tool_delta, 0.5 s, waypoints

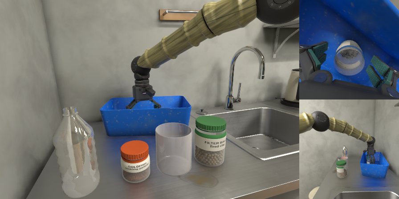R -37 260 712, 0 100 0, -96 0 -28, 112. Camera 1230, -1 24 97, 100 4 0

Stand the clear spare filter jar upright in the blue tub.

R534499404500500490500
